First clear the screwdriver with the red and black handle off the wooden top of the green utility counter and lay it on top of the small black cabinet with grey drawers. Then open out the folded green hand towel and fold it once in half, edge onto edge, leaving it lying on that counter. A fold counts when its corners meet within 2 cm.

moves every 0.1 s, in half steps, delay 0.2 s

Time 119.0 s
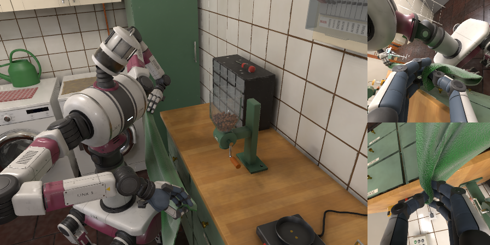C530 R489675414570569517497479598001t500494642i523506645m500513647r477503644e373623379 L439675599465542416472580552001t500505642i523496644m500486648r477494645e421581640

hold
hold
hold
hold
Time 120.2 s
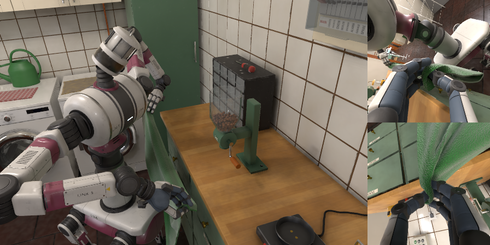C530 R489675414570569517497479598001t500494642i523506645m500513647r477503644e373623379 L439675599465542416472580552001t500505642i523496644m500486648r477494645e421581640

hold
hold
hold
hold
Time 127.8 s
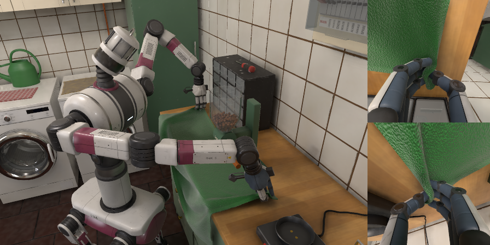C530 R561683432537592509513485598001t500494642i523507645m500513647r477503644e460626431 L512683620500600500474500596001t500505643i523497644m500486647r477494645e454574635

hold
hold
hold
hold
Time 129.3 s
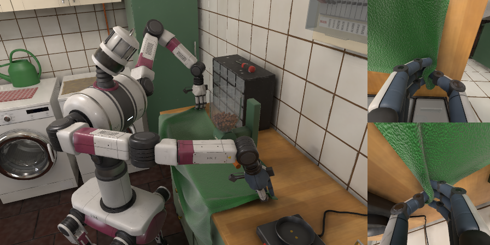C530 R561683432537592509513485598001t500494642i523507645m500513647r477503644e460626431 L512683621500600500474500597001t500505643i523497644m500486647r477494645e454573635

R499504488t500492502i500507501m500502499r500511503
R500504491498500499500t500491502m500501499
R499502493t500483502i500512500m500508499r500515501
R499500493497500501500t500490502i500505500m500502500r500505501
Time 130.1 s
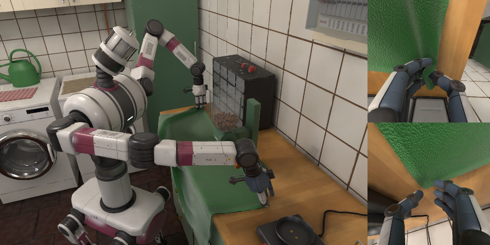C530 R561684429537592507513487598026t500477645i523522647m500521647r477521647e460626430 L512683621500600500474500596001t500505643i523497644m500486647r477496645e454573635

R500502496t500492500i500507500m500508500r500508500
R499502493498500499500t500496500i500503500m500503500r500503500
R499500493t500492500i500507500m500508500r500507500
R499500493497500501500t500497500i500503500m500503500r500503500
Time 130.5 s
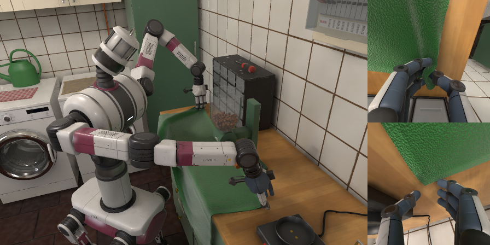C530 R560684427537593506513488598038t500471645i523528647m500528647r477528647e460626430 L512683621500600500474500596001t500505643i523497644m500486647r477496645e454573635

R499500493497500501500t500492500i500507500m500508500r500508500
R501500494
R500500496
Rm500502500
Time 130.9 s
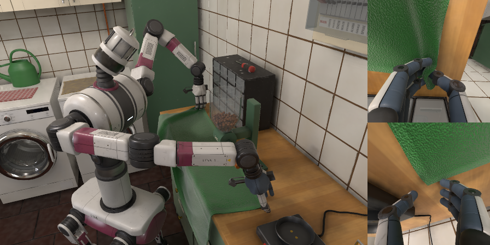C530 R560684426537593505513490599049t500466645i523533647m500533647r477533647e460626430 L512683621500600500474500596001t500505643i523497644m500486647r477496645e454573635

hold
Ri500501500
hold
hold
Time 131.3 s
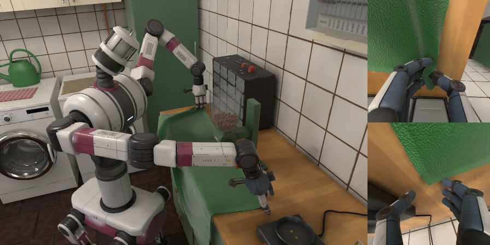C530 R560684425537593505513490599055t500463645i523535647m500536647r477536647e460626430 L512683621500600500474500596001t500505643i523497644m500486647r477496645e454573635

hold
hold
hold
hold
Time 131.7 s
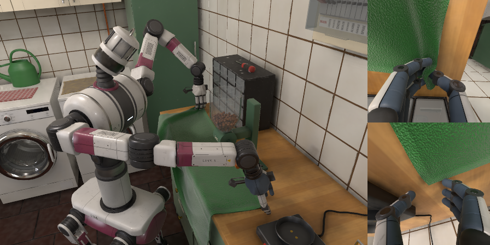C530 R560684425537593505513490599056t500462645i523536647m500536647r477536647e460626430 L512683621500600500474500596001t500505643i523497644m500486647r477496645e454573635

hold
hold
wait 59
R488482492501500498500t500503500i500497500m500497500r500497500
R472464485503498497500t500504500i500498500m500498500r500498500
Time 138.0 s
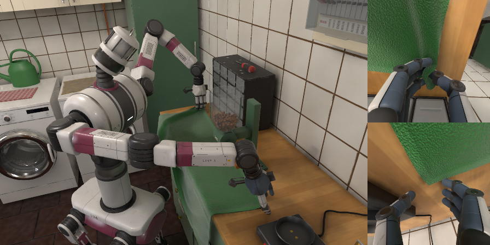C530 R560684425537593505513490599056t500462645i523536647m500536647r477536647e460626430 L512683621500600500474500596001t500505643i523497644m500486647r477496645e454573635

R446454473507496494500t500503500i500498500m500497500r500497500
R425460468509492491500t500506499i500497499m500497499r500497499e414470379
R407470464509488491500t500501500i500499500m500499500r500499500
R397480462509486489500
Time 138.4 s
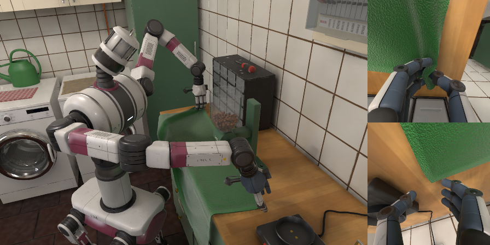C530 R552677422540591508511487598051t500465645i523534647m500534647r477534647e447618411 L512683621500600500474500596001t500505643i523497644m500486647r477496645e454573635

R392486462509484489500t500498500
R392490462509482491500
R394498462509482491500e383520433
R394506462509482491500e383530444
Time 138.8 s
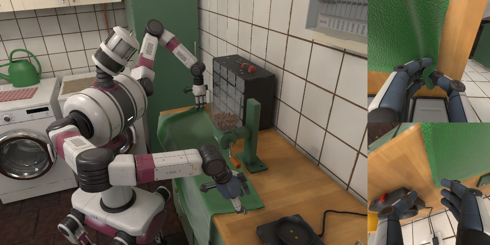C530 R531673414546587517500481598049t500466645i523533647m500533647r477533647e423617390 L512683621500600500474500596001t500505643i523497644m500486647r477496645e454573635

R399518465510482492500
R409528469511482494500
R416540472511480496500
R421546475511480496500
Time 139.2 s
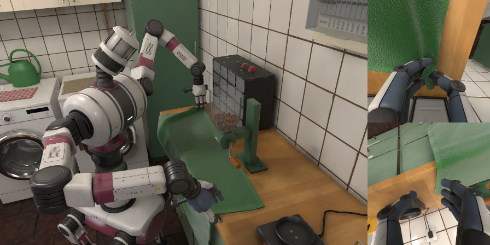C530 R510674407550582529486475596050t500465645i523533647m500533647r477533647e400623381 L512683621500600500474500596001t500505643i523497644m500486647r477496645e454573635

R425552477511482496500
R429556478511482496500
R432560480511482496500
R436558482510482498500
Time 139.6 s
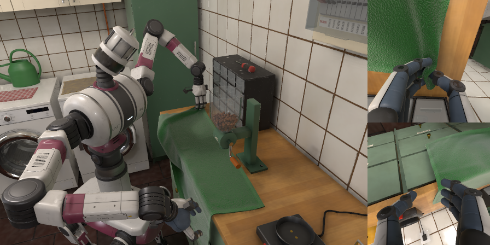C530 R493684403548578541472469591050t500465645i523533647m500533647r477533647e385630379 L512683621500600500474500596001t500505643i523497644m500486647r477496645e454573635

R448546485509486500500
R461532489507490499500
R479518493503494499500
hold
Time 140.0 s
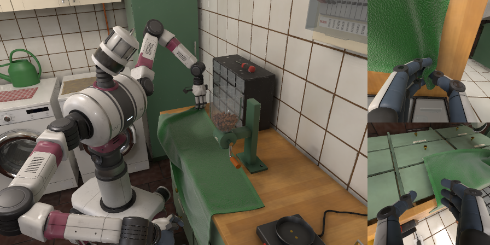C530 R482694400544574551463464585050t500465645i523533647m500533647r477533647e379633379 L512683621500600500474500596001t500505643i523497644m500486647r477496645e454573635

hold
hold
R507502508502496495500t500501500i500499500m500499500r500499500
R516504514508492488500t500506499i500497499m500497499r500497499
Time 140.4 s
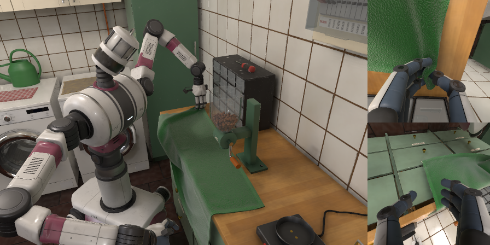C530 R479696399543573553460463584050t500465645i523533647m500533647r477533647e377634379 L512683621500600500474500596001t500505643i523497644m500486647r477496645e454573635

R524508520510486483500t500502500i500499500m500499500r500499500
R529510522512484479500t500507499i500496500m500496500r500496500
R532512526513484477500t500501500m500498500
R532510526513484475500t500504500i500498500m500498500r500498500e531538505
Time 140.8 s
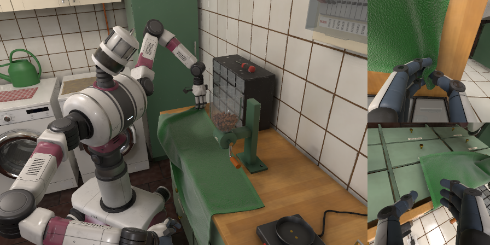C530 R483697402545566560451463579046t500468644i523532646m500532646r477532646e381638379 L512683621500600500474500596001t500505643i523497644m500486647r477496645e454573635

R532510526513482475500t500499501e532544508
R530510525513482477500
R532510526513484477500
R532510526513484475500
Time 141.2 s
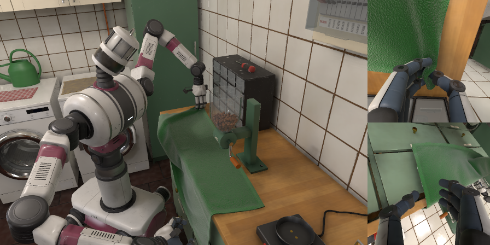C530 R490699408547551572435466568041t500470645i523529646m500530646r477529647e389646381 L512683621500600500474500596001t500505643i523497644m500486647r477496645e454573635

R532510526513482477500e545550523
R533510524510484478500e542572533
R528508521508486482500e534578537
R518508515508492486500e524568535
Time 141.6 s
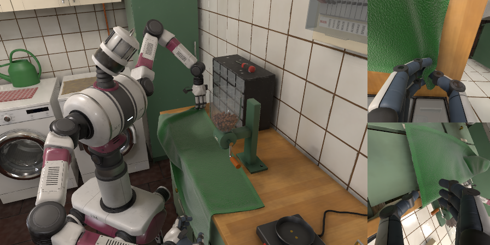C530 R496701413545537582422472555042t500469645i523529646m500529646r477529647e398657385 L512683621500600500474500596001t500505643i523497644m500486647r477496645e454573635

Re511538520
R504502502
hold
hold
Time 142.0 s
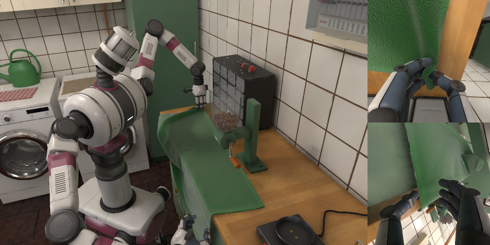C530 R500702416543529585417476550042t500469645i523529646m500529646r477529647e401667390 L512683621500600500474500596001t500505643i523497644m500486647r477496645e454573635

R516502507500498500500
R532504512
R540506518
R537504521
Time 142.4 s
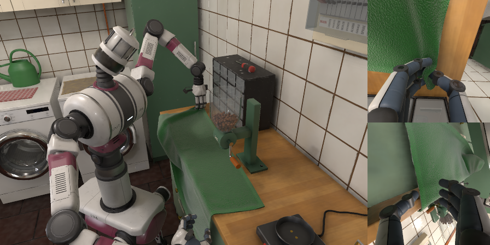C530 R502702417542529586416476549042t500469645i523529646m500529646r477529647e405667392 L512683621500600500474500596001t500505643i523497644m500486647r477496645e454573635

R522502528
R507500532
R495500535501500498500e481514498
R491498533e478514499
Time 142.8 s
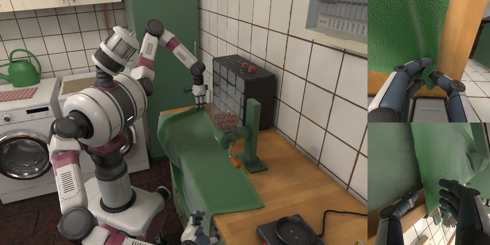C530 R508703422542529586416476549042t500469645i523529646m500529646r477529647e409668393 L512683621500600500474500596001t500505643i523497644m500486647r477496645e454573635

R490500531
R491496524t500503500i500497500m500497500r500497500
R492500514t500504499i500498500m500499500r500498500
R496502500t500504500i500497500m500497500r500497500
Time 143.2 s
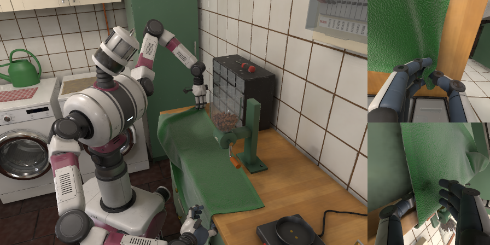C530 R506703429543529586416477549042t500469645i523529646m500529646r477529647e405670393 L512683621500600500474500596001t500505643i523497644m500486647r477496645e454573635

R496502494t500504500i500495500m500495500r500495500
R494500493t500505500
R494500493t500505500i500495500m500496500r500495500
R494500493t500505500i500495500m500496500r500495500
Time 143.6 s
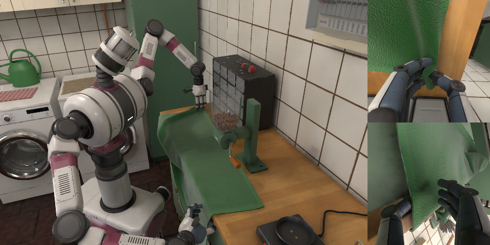C530 R505703429542529586416477549034t500474645i523525646m500525646r477525647e404670392 L512683621500600500474500596001t500505643i523497644m500486647r477496645e454573635

R496500494t500505500i500495500m500496500r500495500
R496500494t500505500i500495500m500496500r500495500
R496500494t500505500i500495500m500496500r500495500
R496500494t500505500i500495500m500496500r500495500
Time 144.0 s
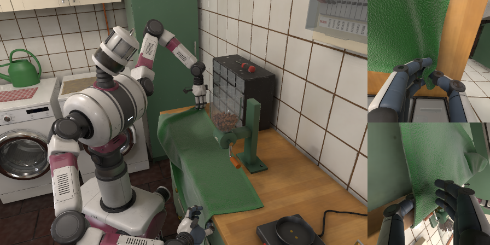C530 R504703428543529586416477549024t500479645i523519646m500521646r477519647e403669392 L512683621500600500474500596001t500505643i523497644m500486647r477496645e454573635

R497500497t500505500i500495500m500496500r500495500
R497500497t500505500i500495500m500496500r500495500
R500500496t500505500i500495500m500496500r500495500
Rt500505500i500495500m500496500r500495500
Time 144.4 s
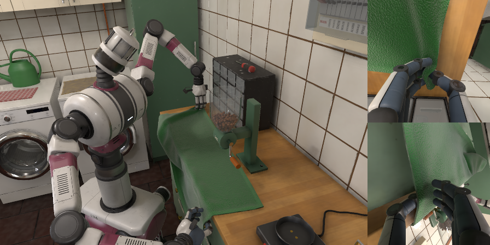C530 R504703427542529586416477549014t500484645i523514647m500516646r477514647e403669392 L512683621500600500474500596001t500505643i523497644m500486647r477496645e454573635

Rt500505500i500495500m500496500r500495500
Rt500505500i500495500m500496500r500495500
Rt500505500i500495500m500495500r500495500
Rt500505500i500495500m500495500r500495500
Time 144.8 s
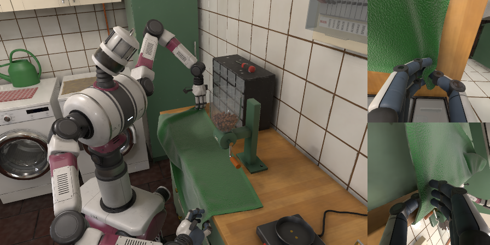C530 R504703426542529586416477549005t500490645i523508647m500512646r477508647e403669392 L512683621500600500474500596001t500505643i523497644m500486647r477496645e454573635

Rt500506500i500495500m500494500r500495500
Rt500507499i500495500m500493499r500495500
Rt500503499i500499500m500497499r500499500
Rt500510495i500496498m500492497r500496498
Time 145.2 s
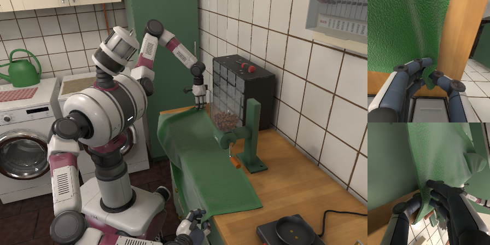C530 R504703426542529586416477549001t500492646i523503647m500511648r477503647e403669392 L512683621500600500474500596001t500505643i523497644m500486647r477496645e454573635

Rt500515493i500494497m500489496r500493497
Rt500518491i500492496m500487495r500492496
hold
Ri500496498
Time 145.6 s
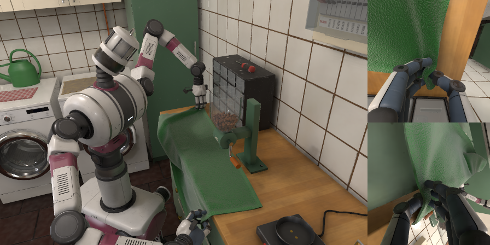C530 R504703426542529586416477549001t500493646i523499645m500511648r477499646e403669392 L512683621500600500474500596001t500505643i523497644m500486647r477496645e454573635

hold
hold
hold
hold
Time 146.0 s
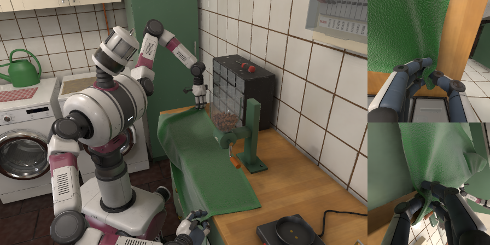C530 R504703426542529586416477549000t500495646i523495643m500513649r477497644e403669392 L512683621500600500474500596001t500505643i523497644m500486647r477496645e454573635

hold
hold
hold
hold
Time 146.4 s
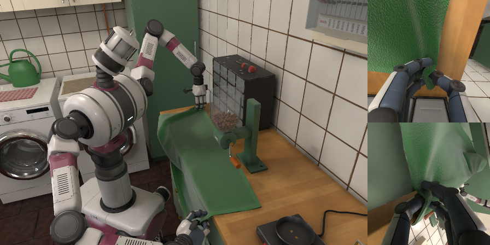C530 R504703426542529586416477549000t500495646i523495643m500513649r477497644e403669392 L512683621500600500474500596001t500505643i523497644m500486647r477496645e454573635

hold
hold
hold
hold
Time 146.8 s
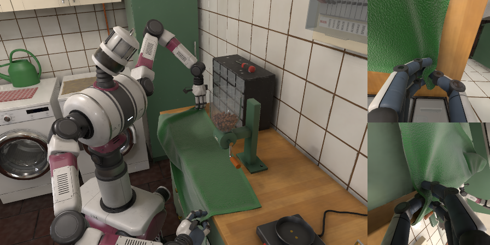C530 R504703426542529586416477549000t500495646i523495643m500513649r477497644e403669392 L512683621500600500474500596001t500505643i523497644m500486647r477496645e454573635

hold
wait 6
R499494497498506504500 L484490497496498505500
R496486498498512508500 L467476496491498509500
R490476498499518513500 L451464493487500514500i500501500
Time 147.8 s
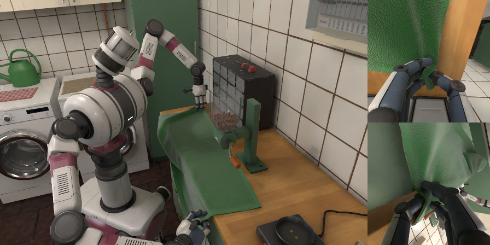C530 R504703426543529586416477550000t500495646i523495643m500513649r477497644e402669391 L512683620499600500474500596001t500505643i523497644m500486647r477496645e453573635

R490472498500524515500 L438460491485500519500e439518523
R491472496500526515500 L432458489481500522500e432536533
R490472498500524515500 L430460490480500524500m500512496e436544534
R493474497500522515500 L427470491483500527500e451538526
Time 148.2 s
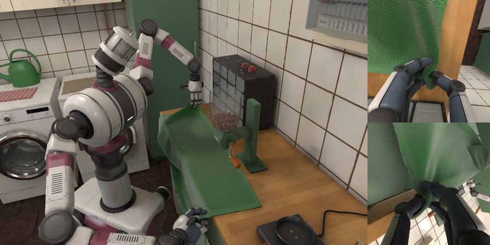C530 R502698425552534578427470561000t500495645i523495643m500513649r477495644e393663387 L501675619489599490473506596001t500505643i523497644m500486647r477497645e440576639

R497478497500522515500 L425480490484502530500
R499480497500520513500 L425486492483504532500
R498478499500520513500 L425488492483504532500
R496478498500520513500 L425488492484502530500
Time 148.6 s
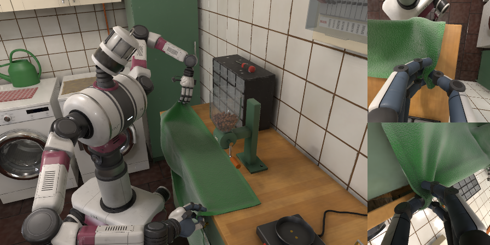C530 R501693425560541569442463572000t500495645i523495643m500513649r477495643e387657384 L485669616470593478471513595001t500505643i523497644m500486648r477497644e431581642

R496478498500520513500 L425488492484502530500
R497480497500520513500 L425488492484502530500
R499480497500520513500 L425488492484502530500
R499480497500520513500e493474492 L426488493484502530500
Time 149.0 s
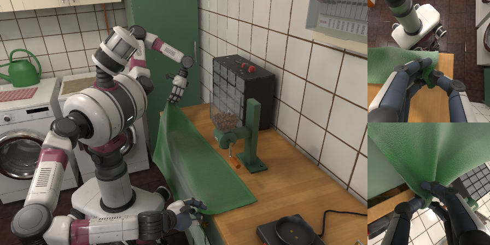C530 R501689424565547560457457580000t500495645i523494643m500513649r477495643e384650381 L469667614451582468470518594001t500505643i523497644m500486648r477497644e428580641

R499482497499518513500 L433490493485504528500t500492496
R499486497499514511500 L447492496489504524500
R500488500501510507500 L462494496493502516500
R498494499501506503500 L479496497
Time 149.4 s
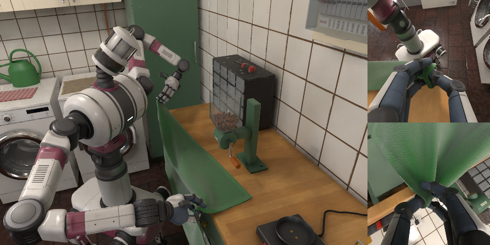C530 R501685423568553551472454585000t500495645i523494643m500513649r477495644e383645380 L454664613436566461467522592001t500505642i523497644m500486648r477497644e426580641

L494498499
hold
hold
hold
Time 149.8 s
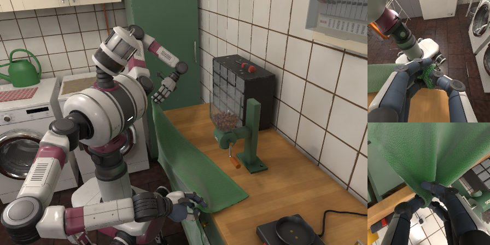C530 R501684423569554549476453585000t500495645i523494643m500513649r477495644e383644380 L450663612433562460467523591000t500504642i523497644m500486648r477497644e425580640

hold
hold
hold
hold
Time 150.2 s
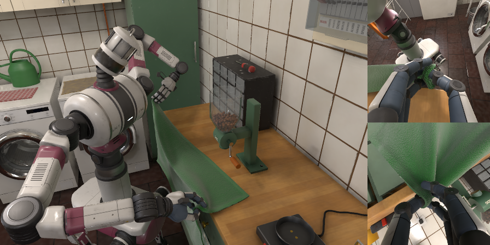C530 R501684423569554549476453585000t500495645i523494643m500513649r477495644e383644380 L450663612433562460467523591000t500504642i523497644m500486648r477497644e426580640

hold
hold
hold
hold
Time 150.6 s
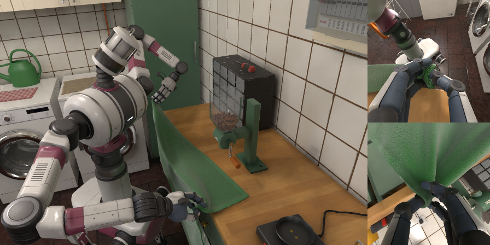C530 R501684423569554549476453585000t500495645i523494643m500513649r477495644e383644380 L450663612433562460467523591000t500504642i523497644m500486648r477497644e426580640

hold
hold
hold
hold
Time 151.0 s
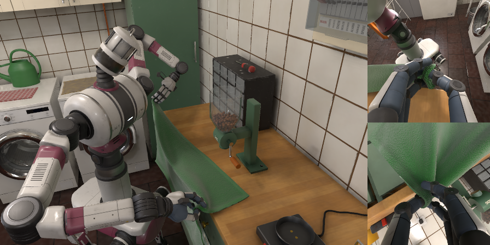C530 R501684423569554549476453585000t500495645i523494643m500513649r477495644e383644380 L450663612433562460467523591000t500504642i523497644m500486648r477497644e426580640

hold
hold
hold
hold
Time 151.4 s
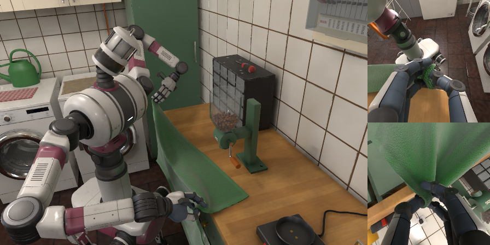C530 R501684423569554549476453585000t500495645i523494643m500513649r477495644e383644380 L450663612433562460467523591000t500504642i523497644m500486648r477497644e426580640

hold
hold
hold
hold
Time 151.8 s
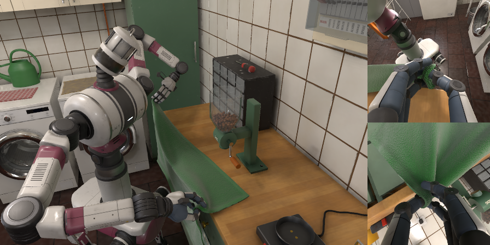C530 R501684423569554549476453585000t500495645i523494643m500513649r477495644e383644380 L450663612433562460467523591000t500504642i523497644m500486648r477497644e426580640

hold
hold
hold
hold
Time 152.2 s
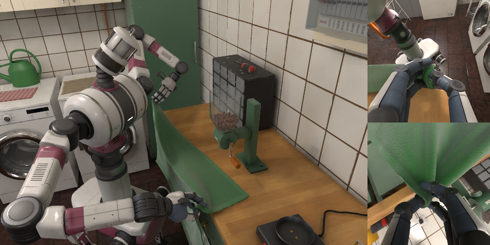C530 R501684423569554549476453585000t500495645i523494643m500513649r477495644e383644380 L450663612433562460467523591000t500504642i523497644m500486648r477497644e426580640

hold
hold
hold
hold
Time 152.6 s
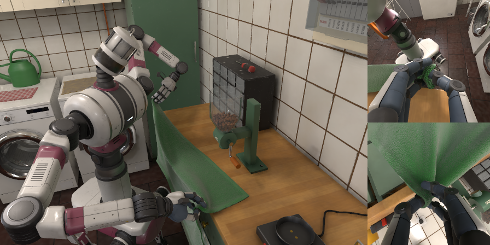C530 R501684423569554549476453585000t500495645i523494643m500513649r477495644e383644380 L450663612433562460467523591000t500504642i523497644m500486648r477497644e426580640

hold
R504498500499500502500 L515508505502500495500
R506496501 L533518509508500488500
R511496501499500502500 L551526513511500481500e518504508
R513496501500498504500 L560530512513502475500
R513494501 L566532515517502473500
